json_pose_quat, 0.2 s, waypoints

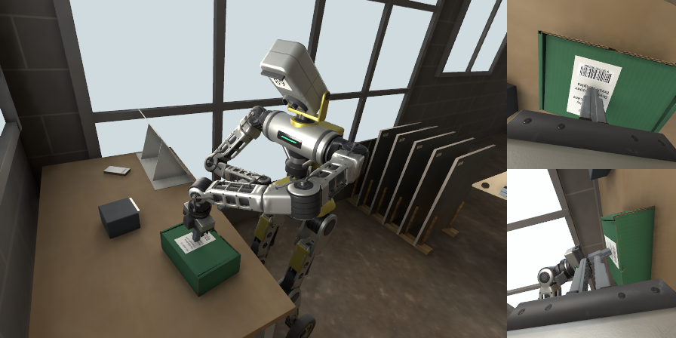R 367 -54 142, 100 0 -7, -7 0 -100, 12. L 495 -12 91, 0 -17 -99, 0 99 -17, 0. Base. Camera 837 588 736, -61 -63 -48, -75 65 8
{"right": {"position": [0.367, -0.054, 0.142], "rotation": [0.483, -0.518, 0.515, -0.482], "gripper": 0.012}, "left": {"position": [0.495, -0.012, 0.091], "rotation": [0.001, -0.002, 0.996, -0.086], "gripper": 0.000}, "base": [0.000, 0.000, 0.000]}

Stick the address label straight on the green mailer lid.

{"right": {"position": [0.367, -0.053, 0.142]}, "left": {"position": [0.492, -0.012, 0.092], "rotation": [0.000, -0.002, 0.996, -0.085]}}
